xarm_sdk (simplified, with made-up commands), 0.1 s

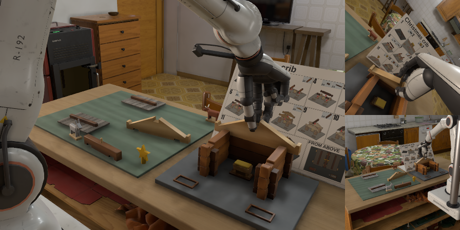R 662 -144 151, -2 -16 -99, 100 2 -2, 34, tips 21 39 177, 34 94 179, 9 94 178, -14 57 92, -30 56 83. Base. Camera -101 -455 502, 72 57 -39, 62 -78 1
arm.set_servo_cartesian([661.7, -144.1, 151.3, -178.6, 9.4, 91.4])
arm.set_gripper_position(209)
arm.move_thumb(21.0, 38.9, 177.1)
arm.move_index(34.3, 93.9, 178.6)
arm.move_middle(9.2, 93.8, 178.0)
arm.move_ring(-13.9, 56.9, 92.1)
arm.move_little(-30.3, 55.9, 83.3)
base.move(0.0, 0.0, 0.0)

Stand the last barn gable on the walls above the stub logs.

arm.set_servo_cartesian([661.4, -140.1, 173.4, -178.6, 9.4, 91.4])
arm.set_gripper_position(197)
arm.move_thumb(21.0, 40.9, 177.1)
arm.move_index(33.3, 91.9, 178.6)
arm.move_middle(9.1, 93.8, 178.0)
arm.move_ring(-13.9, 56.6, 93.5)
arm.move_little(-29.6, 56.0, 83.3)
